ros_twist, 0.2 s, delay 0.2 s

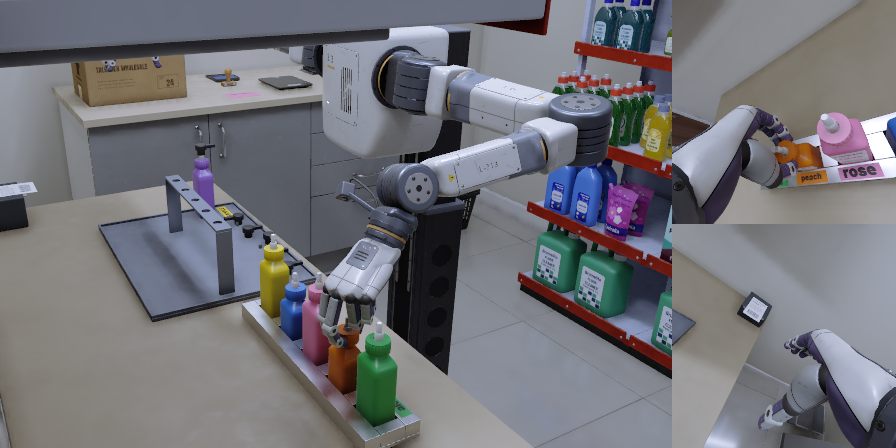R 491 -434 325, 0 0 -100, 100 0 0, 96, tips 15 -12 123, 21 106 124, 4 106 125, -13 107 122, -28 104 102. L 403 591 113, -1 0 -100, -93 -37 1, 24, tips 16 -27 124, 24 -66 125, 6 -66 125, -10 -41 57, -22 -41 52. Base. Camera 792 1346 640, -40 -83 -39, -90 43 1

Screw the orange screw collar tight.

right_twist: {linear: {x: 0.000, y: 0.000, z: 0.000}, angular: {x: 0.00, y: 0.00, z: 0.00}}
right_gripper: {position: 0.096}
right_thumb: {thumb_x: 0.000, thumb_y: 0.000, thumb_z: 0.000}
right_index: {index_x: 0.000, index_y: 0.000, index_z: 0.000}
right_middle: {middle_x: 0.000, middle_y: 0.000, middle_z: 0.000}
right_ring: {ring_x: 0.000, ring_y: 0.000, ring_z: 0.000}
right_little: {little_x: 0.000, little_y: 0.000, little_z: 0.000}
left_twist: {linear: {x: 0.004, y: 0.005, z: 0.000}, angular: {x: -0.03, y: -0.01, z: -1.40}}
left_gripper: {position: 0.009}
left_thumb: {thumb_x: 0.000, thumb_y: 0.000, thumb_z: 0.000}
left_index: {index_x: 0.000, index_y: 0.000, index_z: 0.000}
left_middle: {middle_x: 0.000, middle_y: 0.000, middle_z: 0.000}
left_ring: {ring_x: 0.000, ring_y: 0.000, ring_z: 0.000}
left_little: {little_x: 0.000, little_y: 0.000, little_z: 0.000}
cmd_vel: {linear: {x: 0.000, y: 0.000}, angular: {z: 0.00}}
